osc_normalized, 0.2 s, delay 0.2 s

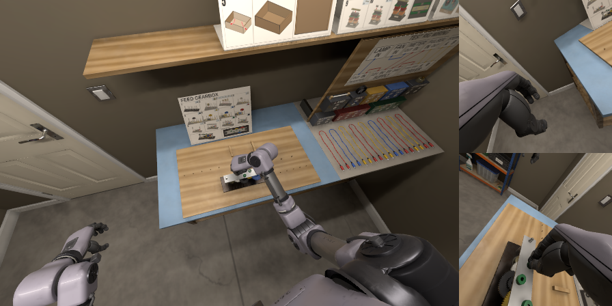R 436 -206 132, 1 1 -100, 50 87 1, 0, tips 14 43 124, 21 50 125, 5 46 123, -12 42 58, -27 39 53. L 441 389 206, 0 0 -100, -100 0 0, 44, tips 15 -18 124, 23 -76 126, 5 -76 125, -13 -76 122, -34 -77 109. Base. Head -29 62. Camera 216 -32 871, 41 -23 -88, -49 -87 0

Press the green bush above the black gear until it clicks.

[-0.115, -0.119, 0.004, 0.000, 0.000, 0.000, 1.00, -0.004, -0.029, 0.017, 0.000, 0.025, 0.011, 0.000, 0.013, 0.010, 0.000, 0.000, 0.000, 0.000, 0.000, 0.000, 0.000, 0.000, 0.000, 0.000, 0.000, 0.000, 0.08, 0.000, 0.000, 0.000, 0.000, 0.000, 0.000, 0.000, 0.000, 0.000, 0.000, 0.000, 0.000, 0.000, 0.000, 0.000, 0.000, 0.000, 0.000, 0.000, 0.000]
